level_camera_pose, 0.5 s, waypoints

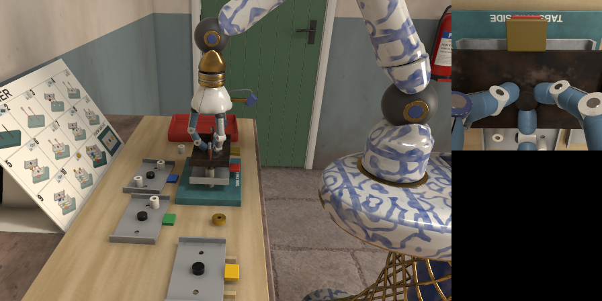R -28 369 760, 0 100 0, -53 0 -85, 16, tips 0 -16 146, 13 8 146, -14 9 146. Base. Camera 487, 1 45 89, 100 -2 0
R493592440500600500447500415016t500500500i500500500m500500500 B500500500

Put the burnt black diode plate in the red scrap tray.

R492574446500600500437500422001t500515493i484491491m518489490
